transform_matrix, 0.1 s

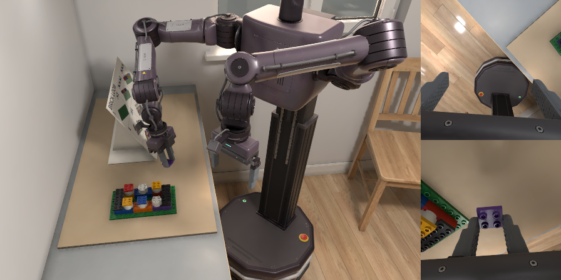R 420 -215 882, -6 23 -97, -97 -25 0, 31. L 509 142 1114, 0 0 -100, 0 -100 0, 110. Base. Camera 1034 518 1730, -59 -51 -62, -66 75 0
right matrix: 0.246 -0.967 -0.061 0.420 -0.939 -0.254 0.230 -0.215 -0.238 0.001 -0.971 0.882; gripper: 0.031
left matrix: 1.000 0.000 -0.002 0.509 0.000 -1.000 0.002 0.142 -0.002 -0.002 -1.000 1.114; gripper: 0.110
base: 0.000 0.000 0.000

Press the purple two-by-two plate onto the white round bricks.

right matrix: 0.392 -0.915 -0.090 0.457 -0.888 -0.402 0.221 -0.203 -0.239 -0.007 -0.971 0.892; gripper: 0.000
left matrix: 1.000 0.000 -0.002 0.509 0.000 -1.000 0.001 0.143 -0.002 -0.001 -1.000 1.113
